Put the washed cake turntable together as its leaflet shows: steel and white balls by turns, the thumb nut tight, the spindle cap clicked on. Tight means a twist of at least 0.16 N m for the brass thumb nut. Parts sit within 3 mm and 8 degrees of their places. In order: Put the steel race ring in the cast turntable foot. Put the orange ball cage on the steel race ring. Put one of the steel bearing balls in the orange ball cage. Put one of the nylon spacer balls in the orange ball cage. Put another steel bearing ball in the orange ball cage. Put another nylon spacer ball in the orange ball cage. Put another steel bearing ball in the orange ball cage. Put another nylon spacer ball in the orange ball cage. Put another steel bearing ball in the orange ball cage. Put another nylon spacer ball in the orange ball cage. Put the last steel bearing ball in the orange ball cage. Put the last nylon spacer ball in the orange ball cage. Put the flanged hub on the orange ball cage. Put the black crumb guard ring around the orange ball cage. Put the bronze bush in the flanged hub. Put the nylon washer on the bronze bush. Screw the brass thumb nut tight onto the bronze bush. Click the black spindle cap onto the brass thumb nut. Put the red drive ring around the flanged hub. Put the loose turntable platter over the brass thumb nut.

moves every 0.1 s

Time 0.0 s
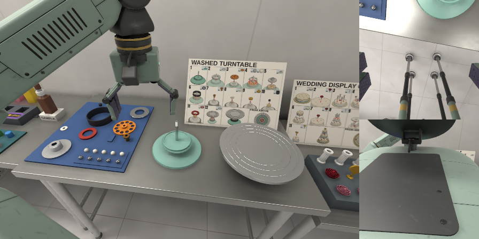C537 R478561334500600500600500506120e423542277 E497538

hold
B500501500
B501504499
B502508498
B503512497
B504516496
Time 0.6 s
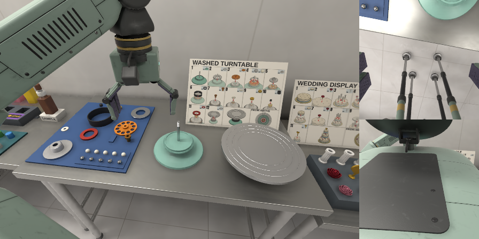C537 R478561334500600500600500506120e422542277 E497538

B505520494
B505524493
B506527493
B507529493
B508532492
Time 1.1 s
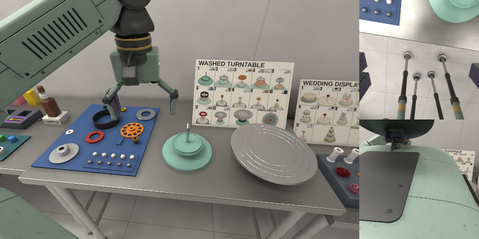C537 R478561334500600500600500506120e423542277 E497538

B508535491
B509538490
B510539489
B510541489
B510542489
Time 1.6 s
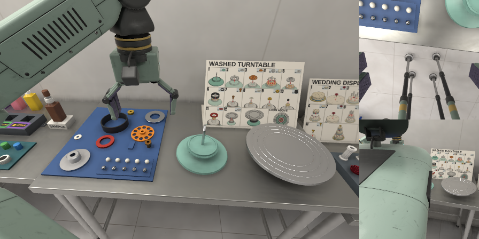C537 R478561334500600500600500506120e423542277 E497538

B510543489
B511544488
B511545488
B510543489
B510543489
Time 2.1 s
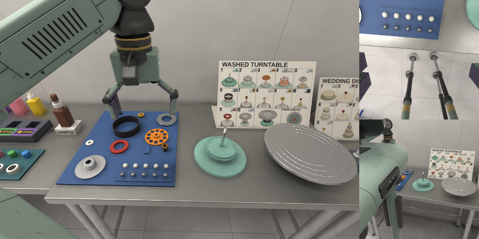C537 R478561334500600500600500506120e421542277 E497538

B510542489
B510541489
B510539489
B509538490
B508535491
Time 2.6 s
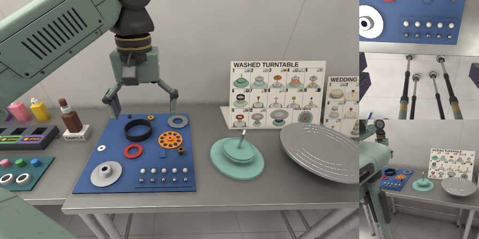C537 R478561334500600500600500506120e421542277 E497538

B508533491
B507530492
B506527493
B506523494
B505520494
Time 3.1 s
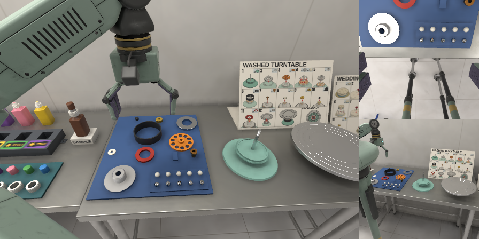C537 R478561334500600500600500506120e423543277 E497538

B504516496
B503513497
B502508498
B501505498
hold
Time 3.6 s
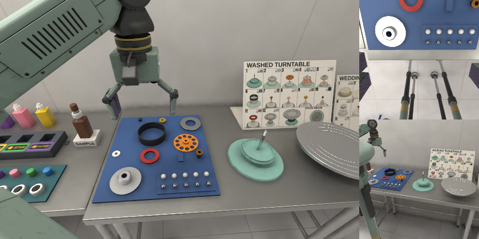C537 R478561334500600500600500506120e423542277 E497538

hold
hold
E499502
E491516
E480537
